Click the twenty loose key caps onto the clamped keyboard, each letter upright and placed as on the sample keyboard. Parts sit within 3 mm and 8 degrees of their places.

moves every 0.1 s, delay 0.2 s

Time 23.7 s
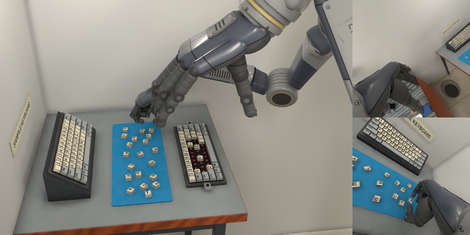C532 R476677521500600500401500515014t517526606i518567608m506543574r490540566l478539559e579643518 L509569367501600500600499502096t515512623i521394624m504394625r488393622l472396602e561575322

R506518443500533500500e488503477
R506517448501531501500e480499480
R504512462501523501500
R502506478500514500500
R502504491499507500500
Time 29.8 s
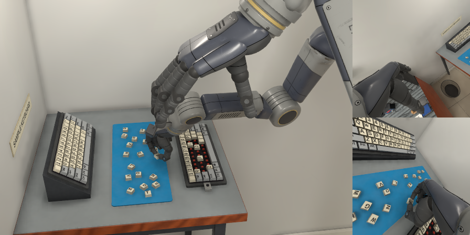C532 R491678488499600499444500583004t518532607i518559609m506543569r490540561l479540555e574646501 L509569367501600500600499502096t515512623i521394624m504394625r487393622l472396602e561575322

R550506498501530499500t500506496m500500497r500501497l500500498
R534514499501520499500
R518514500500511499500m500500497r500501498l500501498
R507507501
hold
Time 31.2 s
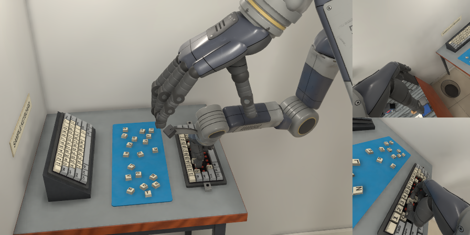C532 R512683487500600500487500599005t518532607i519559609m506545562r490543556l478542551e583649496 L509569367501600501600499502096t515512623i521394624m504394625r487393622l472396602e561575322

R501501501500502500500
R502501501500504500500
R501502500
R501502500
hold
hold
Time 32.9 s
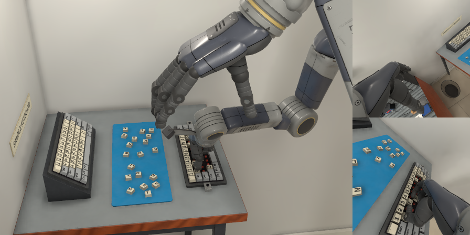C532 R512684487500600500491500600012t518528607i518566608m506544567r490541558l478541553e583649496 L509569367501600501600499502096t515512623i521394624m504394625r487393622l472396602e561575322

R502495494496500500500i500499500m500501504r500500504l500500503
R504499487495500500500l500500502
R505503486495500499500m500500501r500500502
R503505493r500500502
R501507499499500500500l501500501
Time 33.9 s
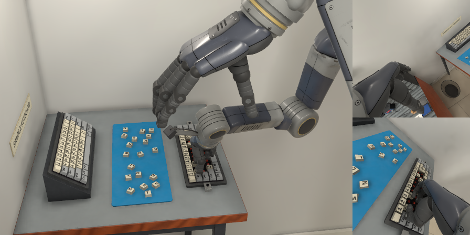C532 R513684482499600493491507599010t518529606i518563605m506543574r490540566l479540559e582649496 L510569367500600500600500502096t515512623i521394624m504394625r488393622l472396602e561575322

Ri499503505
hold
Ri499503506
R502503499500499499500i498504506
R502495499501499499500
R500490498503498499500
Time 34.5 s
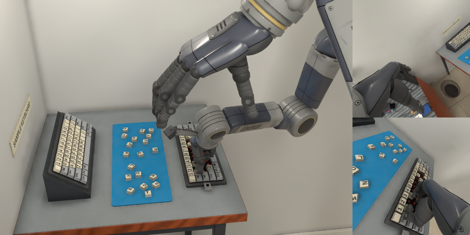C532 R513684481499600494491506599010t518529607i518564607m506543574r490540566l479539560e582649496 L509569367501600501600499502096t515512623i521394624m504394625r488393622l472396602e561575322

R497489497505494500500i499503502
R492490493504486501500i501499498
R484492488502476501500i501497497
R479495486501469500500i501497497
R477497485500467500500
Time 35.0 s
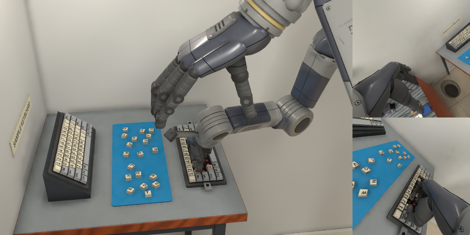C532 R509679478500600500469500595012t518529607i517567609m506543574r490540566l479539560e579648496 L509569367501600501600499502096t515512623i521394624m504394625r487393622l472396602e561575322

R476498484499466500500
R476498484499466501500e499498508
R477499484500466501500e498498509
R477500484500466501500e496498509
R477501484499466500500
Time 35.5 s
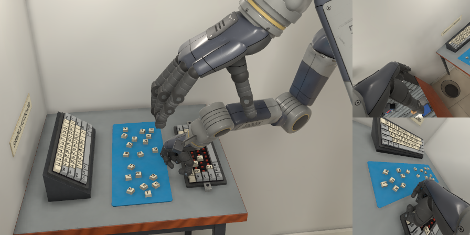C532 R496678469500600500419500558011t518529607i518565608m506543574r490540566l479539560e578648500 L509569367501600501600499502096t515512623i521394624m504394625r488393622l472396602e561575322

R476502485499467500500
R476504485499467501500
R477507485499467501500
R481511488499473500500
R488515492499482500500
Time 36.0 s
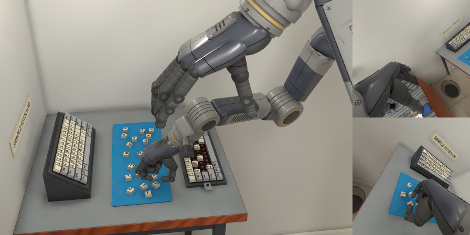C532 R483680459500600500400500498011t518529607i518565608m506543574r490540566l479539560e572645505 L509569367501600501600499502096t515512623i521394624m504394625r487393622l472396602e561575322

R495516496499490501500
R499513499
R501508500
hold
R501501501
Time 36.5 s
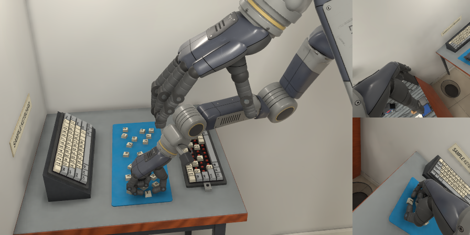C532 R479687457500600500402500480011t518529607i518565608m506543574r490540566l479539560e570644506 L509569367501600501600499502096t515512623i521394624m504394625r487393622l472396602e561575322

hold
hold
hold
R501499501t500504500i501494500
R500498501500501500500
hold
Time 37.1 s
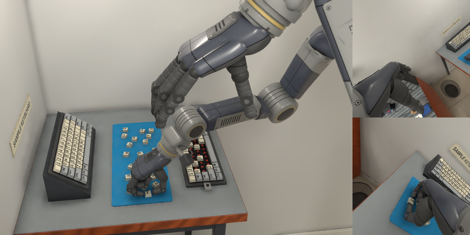C532 R479688457500600500402500481010t518529607i518564608m506543574r490540566l479539560e571644506 L509569367501600501600499502096t515512623i521394624m504394625r488393622l472396602e561575322

Rt500503500i500494500
Rt500498499i500498499
Rt500501498i500497498m500500499r500500499l500500499
Rt500504497i501495496m500500497r500500497l501500497
R501499500t501506497
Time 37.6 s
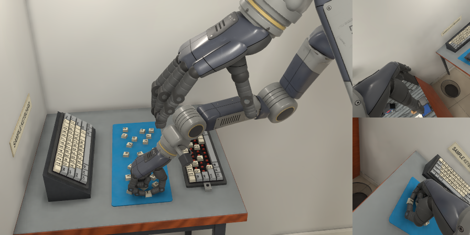C532 R479687457500600500402500481006t518531606i518559608m506543574r490540566l479539560e570644506 L509569367501600501600499502096t515512623i521394624m504394625r487393622l472396602e561575322

R501495500t500506498i501493497m500500497r500500497l501501497
R502489501t500506497m500500497r500500497l501501497
R504484505500496500500m500500497r500500497e498497508
R508481510500489500500m500500497r500500497l500500498
R516484520500479499500m500500497r500500497l500500498
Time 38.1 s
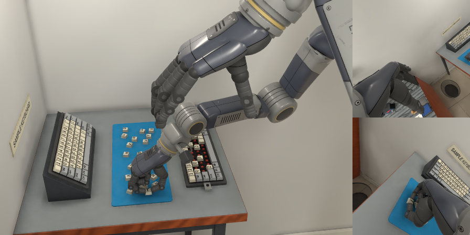C532 R480683457500600500402500479004t518532607i518559609m506544569r490540561l479540555e570643507 L509569367501600501600499502096t515512623i521394624m504394625r488393622l472396602e561575322

R524490527500470499500
R526493531499466500500m500500497r500501497l500501498
R527496532499464500500
R527498532500463500500
R527500532500463500500i502492496m500501498r499501499l500501499
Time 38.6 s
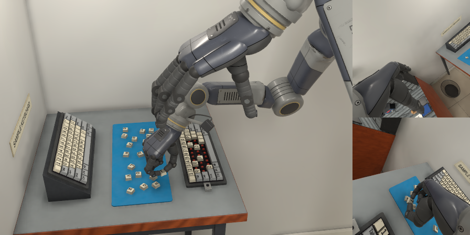C532 R491678471500600500427500432004t518532607i518559609m506544564r490541558l479541552e579644517 L509569367501600501600499502096t515512623i521394624m504394625r488393622l472396602e561575322

R527501532500464499500
R527502533500464499500e495486523
R527503532500464499500m500501500r500501499e493485522
R526506530500466499500e492486518
R519509523500475499500
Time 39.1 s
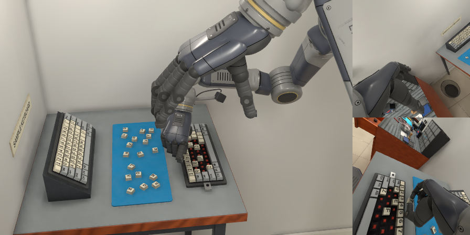C532 R505679489499600500486500401005t518532607i519559609m506545563r490542557l478542551e579638527 L509569367501600501600499502096t515512623i521394624m504394625r487393622l472396602e561575322

R512511514500485499500
R506507506500493499500
hold
hold
R501503501
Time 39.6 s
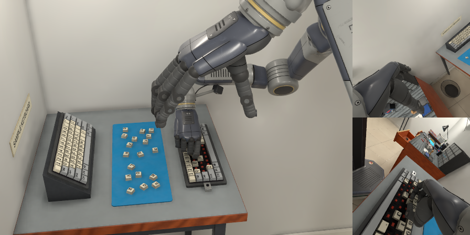C532 R510683495500600500513500401005t518532607i519559609m506545563r490542556l478542551e578636530 L509569367501600500600499502096t515512623i521394624m504394625r487393622l472396602e561575322

R501506501
R501505500
R501503500
hold
hold
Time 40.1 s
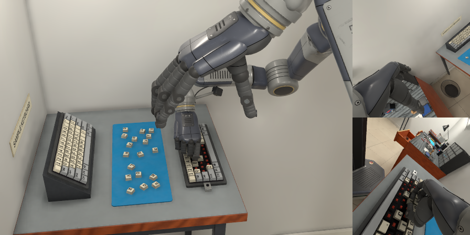C532 R510684495500600500513500401004t518533606i519559609m506545563r490542556l478542551e578636530 L509569367501600500600499502096t515512623i521394624m504394625r487393622l472396602e561575322

hold
R501500500500502500500
R500498500500504500500t500505498i501491495r500501500
hold
hold
hold
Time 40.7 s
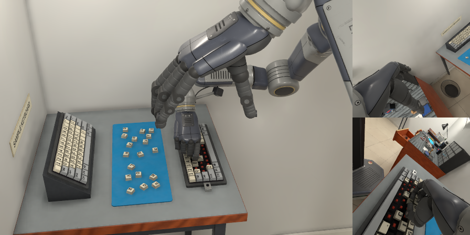C532 R510684495501600500509500400004t518533607i519559609m506545563r490543556l478542551e579636530 L509569367501600500600499502096t515512623i521394624m504394625r488393622l472396602e561575322

Rt500503499i500496498
Rt500500499i500500501
Rt500498500i500502500
Rt500496501i500503500
Rt500495501i500505500
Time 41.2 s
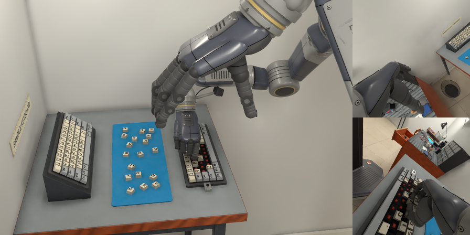C532 R510684495500600500509500400005t518533607i518559609m506545563r490543556l478542551e579636530 L509569367501600500600499502096t515512623i521394624m504394625r488393622l472396602e561575322

Rt500497500i500506500m500499503r500499502l500499501
Rt499500499i499504499m500498507r500498504l500499503
Rt500501499m500498507r500497505l500499503
R501497500501500500500i499500499m500499507r500499506l501498506
R501492502503500501500m500500505l500500503
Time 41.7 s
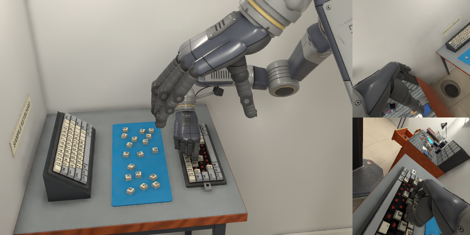C532 R510684495500600500509500400011t518528607i518566608m506544567r490541559l478541553e579636530 L509569367501600500600499502096t515512623i521394624m504394625r487393622l472396602e561575322

R499491507505500501500r500501503l500500503
R497496514506501500500r500500502l500500502
R498502513504500500500
R499506507
R500507502r500500501l501500501
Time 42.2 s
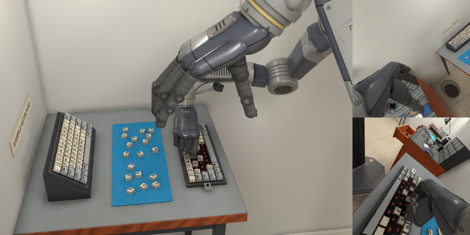C532 R509682500500600507508507401011t518529606i517565608m506543574r490541565l478540558e578635531 L509569367501600500600499502096t515512623i521394624m504394625r488393622l472396602e561575322

R501508500
R502507500501500500500
hold
R501500502500500500500
R501492502498500500500i499502503
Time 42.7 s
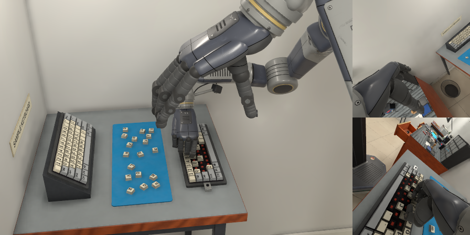C532 R508684500499600508509508401010t518529606i518564606m506543574r490541566l479539559e577635531 L509569367501600501600499502096t515512623i521394624m504394625r487393622l472396602e561575322

R499486499496502500500
R495485493495506500500m500500501
R488490481495514500500i500499499
R478494467498524500500i500499499e497506489
R471497458500530500500e495507486
